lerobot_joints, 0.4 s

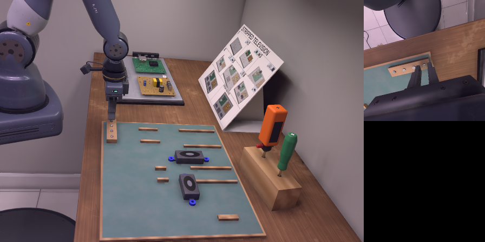R joints 20 29 126 2 25 -3, 311 -89 51, 0 1 -100, 32 95 1, 19. Torso joints 523. Base. Camera -112 -1053 635, 51 71 -48, 85 -51 14
{"j1.pos": 20.1, "j2.pos": 28.9, "j3.pos": 125.8, "j4.pos": 1.7, "j5.pos": 25.4, "j6.pos": -2.7, "grip.pos": 17, "t1.pos": 522.6, "forward.pos": 0.0, "left.pos": 0.0, "turn_left.pos": 0.0}

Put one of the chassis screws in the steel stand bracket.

{"j1.pos": 20.1, "j2.pos": 30.2, "j3.pos": 125.8, "j4.pos": 1.0, "j5.pos": 24.0, "j6.pos": -2.1, "grip.pos": 17, "t1.pos": 522.6, "forward.pos": 0.0, "left.pos": 0.0, "turn_left.pos": 0.0}
